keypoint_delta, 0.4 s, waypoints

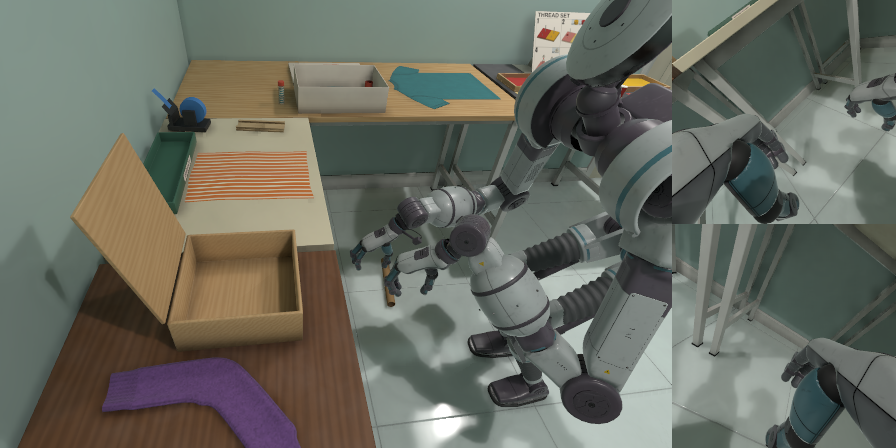R 187 996 973, 0 100 0, -100 0 -8, 75, tips 21 10 153, 30 105 155, 5 106 155. L 255 804 701, 9 100 -1, 99 -9 -13, 50, tips 22 -23 153, 30 -93 154, 6 -93 154. Base. Camera 1384, 4 64 77, 100 -6 0

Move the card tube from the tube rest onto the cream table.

R564606615505501496495501505t501499501i500500500m500499500 L500500500504500499496501501t500500500i500500500m500500500
